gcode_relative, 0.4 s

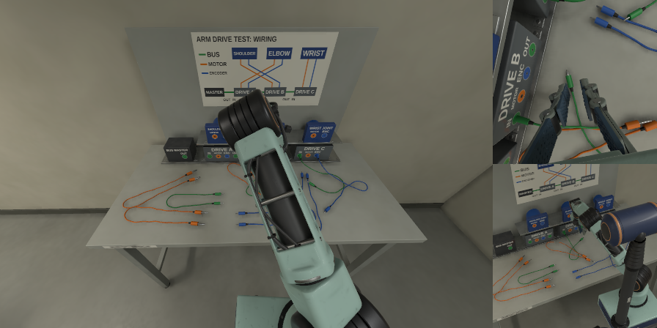R 651 25 101, 16 -24 -96, -84 -55 0, 22. Base. Camera 3 139 664, 74 3 -67, 4 -100 0

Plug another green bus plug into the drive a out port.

G91 G1 X13.8 Y2.1 Z-44.6 A-0.9 B-0.6 C0.0 S21.6
